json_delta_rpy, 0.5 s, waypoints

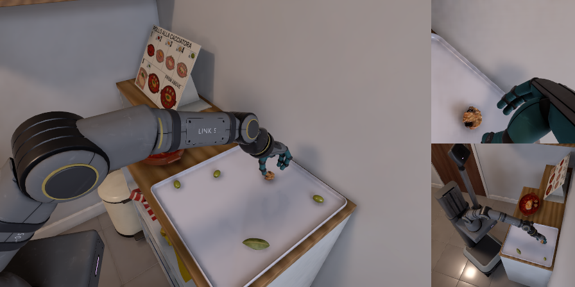R 637 237 66, 8 2 -100, 96 25 8, 39, tips 13 14 105, 18 65 106, 3 65 106. Base. Camera 395 -193 524, 15 77 -62, 98 -20 -1

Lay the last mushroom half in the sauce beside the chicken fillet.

{"arm": {"position": {"x": 3.4, "y": 15.1, "z": -16.7}, "rotation": {"roll": 0.2, "pitch": 0.3, "yaw": -6.7}, "thumb": {"thumb_x": -0.2, "thumb_y": 0.6, "thumb_z": 0.0}, "index": {"index_x": 0.0, "index_y": -0.3, "index_z": 0.0}, "middle": {"middle_x": 0.0, "middle_y": 0.1, "middle_z": 0.0}}}
